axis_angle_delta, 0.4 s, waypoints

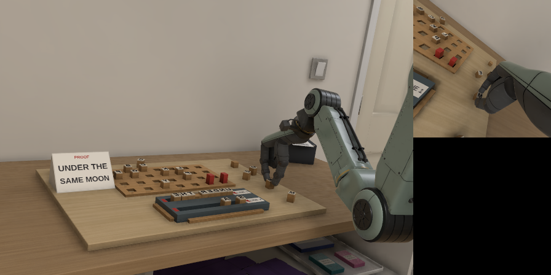R 566 -167 47, 0 0 -100, 99 -17 0, 5, tips 19 38 148, 21 73 150, 8 52 89, -13 48 80. Camera -211 729 398, 75 -62 -22, -61 -78 12

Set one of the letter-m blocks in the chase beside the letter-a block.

position: -0.9 2.9 3.6; gripper: 0.0; thumb: 0.1 0.9 -0.3; index: 0.1 -1.0 -0.3; middle: 0.0 0.0 -0.4; ring: 0.0 0.0 -0.4
